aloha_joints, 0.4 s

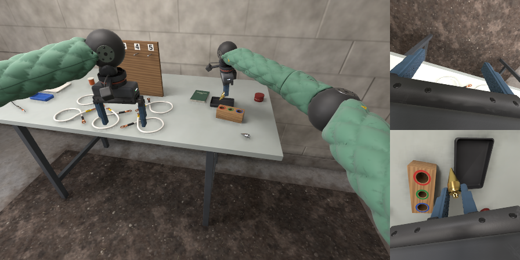R joints 85 12 -79 47 -109 88 -62, 1082 -74 108, 16 -7 -98, 98 12 15, 23. L joints 85 59 -72 124 95 -103 66, 626 263 218, 0 0 -100, 0 100 0, 110. Torso joints 582. Camera 152 11 555, 80 6 -60, 8 -100 0
[1.485, 1.028, -1.248, 2.171, 1.666, -1.800, 1.145, 1.00, 1.490, 0.203, -1.382, 0.823, -1.901, 1.538, -1.085, 0.21, 0.582]

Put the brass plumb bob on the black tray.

[1.485, 1.028, -1.248, 2.171, 1.667, -1.800, 1.145, 1.00, 1.445, 0.203, -1.265, 0.719, -1.796, 1.432, -1.046, 0.00, 0.582]
